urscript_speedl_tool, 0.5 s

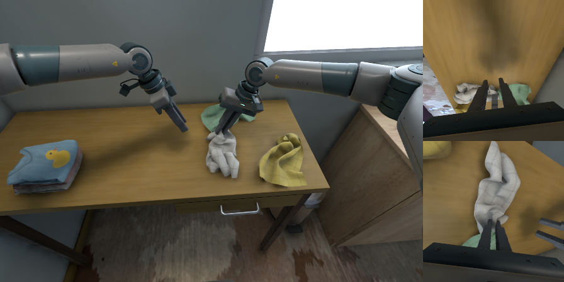R 34 552 529, -41 91 -3, -91 -41 -7, 11. L -98 500 510, 37 93 2, -24 7 97, 32. Base. Head -5 49. Camera 1419, 0 75 66, 100 0 0

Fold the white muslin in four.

speedl(in_tool([-0.001, 0.005, -0.002, 0.00, 0.00, 0.00]), a=5) # right
rq_move(196) # right
speedl(in_tool([0.000, 0.000, 0.000, 0.00, 0.00, 0.00]), a=5) # left
rq_move(192) # left
set_base([0.000, 0.000, 0.000])
set_head([0.00, 0.00])
